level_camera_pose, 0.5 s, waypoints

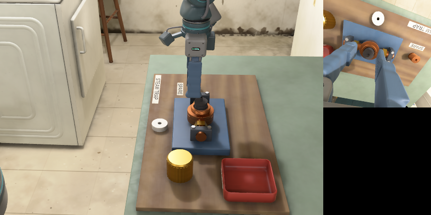R 70 555 906, -2 100 0, 5 0 100, 47. Base. Camera 691, -1 57 82, 100 2 0
R518639476498600500505500600047 B500500500

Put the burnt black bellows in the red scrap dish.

R522639476499600500505500600047
